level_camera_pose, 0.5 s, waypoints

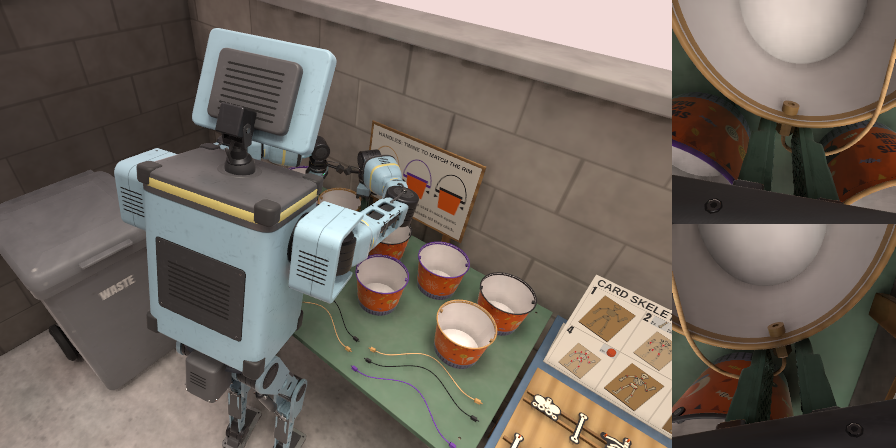R 158 956 1251, 1 100 -1, 34 1 94, 19. L -26 956 1316, -1 100 -1, -33 -2 -94, 14. Base. Camera 1081, 3 64 77, 100 -5 0
R540739563501600499534501594019 L494739579499600499467498406014 B500500500

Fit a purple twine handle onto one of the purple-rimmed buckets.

R540736563501600499534501594025 L493737579499600499467498406025
